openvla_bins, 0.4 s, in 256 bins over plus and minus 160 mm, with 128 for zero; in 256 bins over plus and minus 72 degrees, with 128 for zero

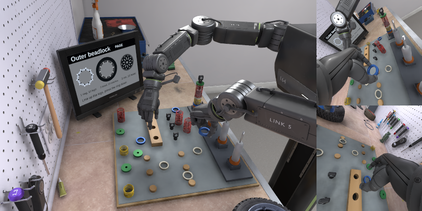R -18 57 809, 6 84 53, -32 52 -79, 33, tips 13 8 104, 13 70 106, 5 36 62, -8 34 55, -18 33 50. L 138 71 690, 1 79 61, 54 51 -67, 20, tips 12 -15 104, 13 -57 105, 6 -38 53, -8 -35 48, -18 -34 43. Base. Camera 601, 3 -82 -57

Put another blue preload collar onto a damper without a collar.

104 158 139 128 127 128 104 128 128 128 128 128 128 128 128 128 128 128 128 128 128 128 187 119 107 128 139 136 16 128 128 128 128 128 128 128 128 128 128 128 128 128 128 128 128 128 128
